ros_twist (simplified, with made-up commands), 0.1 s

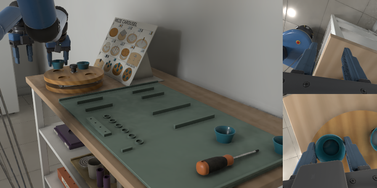R 469 265 94, 17 39 -91, 91 -41 0, 56. L 416 457 82, 0 0 -100, 100 -9 0, 50. Base. Camera -285 -901 429, 70 63 -34, 67 -74 0

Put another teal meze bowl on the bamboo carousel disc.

right_twist: {linear: {x: -0.004, y: 0.008, z: -0.046}, angular: {x: 0.00, y: 0.00, z: 0.00}}
right_gripper: {position: 0.047}
left_twist: {linear: {x: 0.000, y: 0.000, z: 0.000}, angular: {x: 0.00, y: 0.00, z: 0.00}}
left_gripper: {position: 0.050}
cmd_vel: {linear: {x: 0.000, y: 0.000}, angular: {z: 0.00}}
